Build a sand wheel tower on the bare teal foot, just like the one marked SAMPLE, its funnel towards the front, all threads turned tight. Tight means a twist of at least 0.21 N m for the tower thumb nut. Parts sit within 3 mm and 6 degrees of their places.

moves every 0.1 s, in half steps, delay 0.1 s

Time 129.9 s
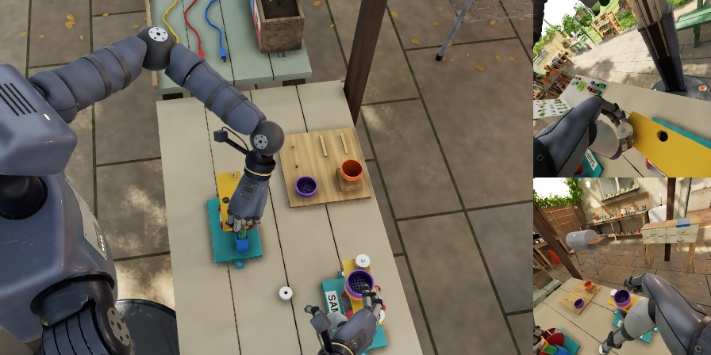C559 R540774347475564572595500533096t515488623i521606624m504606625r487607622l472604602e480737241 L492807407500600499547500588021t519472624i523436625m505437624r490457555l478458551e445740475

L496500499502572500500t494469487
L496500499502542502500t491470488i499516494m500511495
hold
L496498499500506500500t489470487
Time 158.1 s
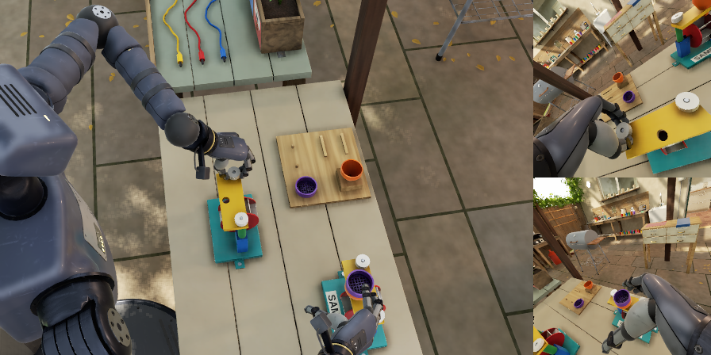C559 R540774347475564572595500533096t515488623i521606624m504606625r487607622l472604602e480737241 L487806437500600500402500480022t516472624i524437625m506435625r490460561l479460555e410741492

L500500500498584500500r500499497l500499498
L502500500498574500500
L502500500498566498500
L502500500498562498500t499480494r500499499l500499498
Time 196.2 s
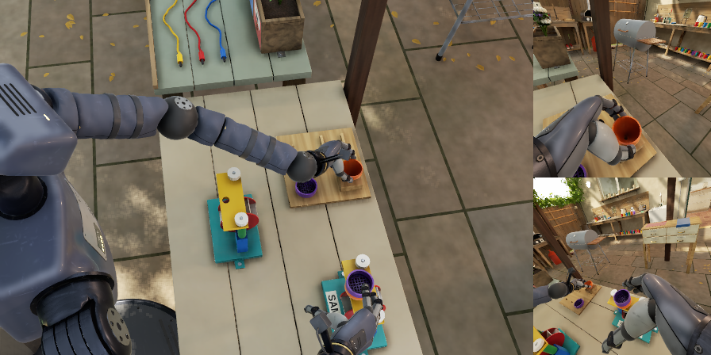C559 R540774347475564572595500533096t515488623i521606624m504606625r487607622l472604602e480737241 L561832458560580494490500400051t515486624i524420625m506421625r490460560l479461554e456763446

L500478500
L498458500500502502500r500499498l500499499e495478534
L494446499500512500500e486472557
L486442496500524500500
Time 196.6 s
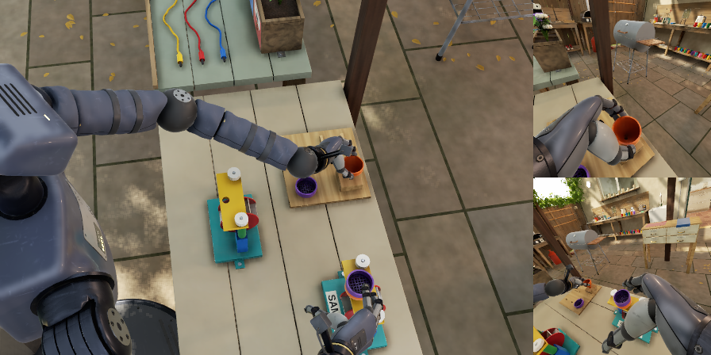C559 R540774347475564572595500533096t515488623i521606624m504606625r487607622l472604602e480737241 L561826458560580493489500401051t515486624i524420625m506421625r490459557l479460552e456761449

L465442489500530500500r500499499l500499499
L447440478500534500500
L430444470500534500500
L422446467500532500500r499499499l500499499e433470575
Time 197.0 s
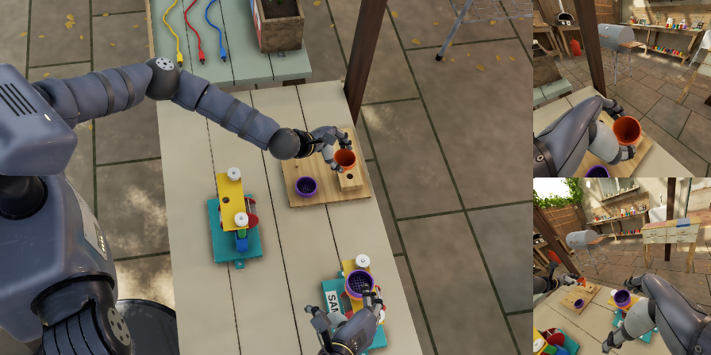C559 R540774347475564572594500533096t515488623i521606624m504606625r487607622l472604602e480737241 L553813454557580480467500406051t515486624i524420625m506421625r490458557l478459551e446756467

L418452464498528500500e436466566
L417456462498526500500
L415460462500526500500
L413462461500524502500
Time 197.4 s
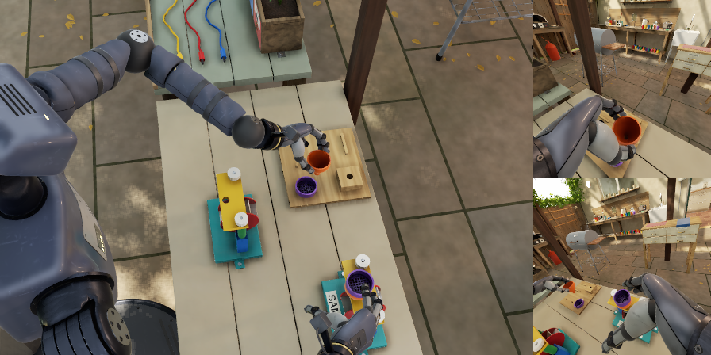C559 R540774347475564572594500533096t515488623i521606624m504606625r487607622l472604602e480737241 L534803446552580469448500414051t515486624i524420625m506421625r490458556l478458551e432750481

L411466461498524502500e440474536
L411468459498524500500e441474532
L411472459500524500500e439478528
L411474459500524500500e440480524
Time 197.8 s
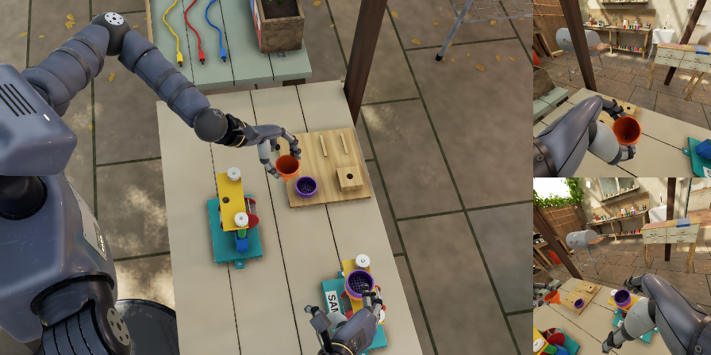C559 R540774347475564572594500533096t515488623i521606624m504606625r487607622l472604602e480737241 L515795437545580461434500425051t515486624i524420625m506421625r490458556l478458551e419745489

L411478459498526500500e438478522
L411482459498526502500
L413488461500528502500
L418496464500532500500
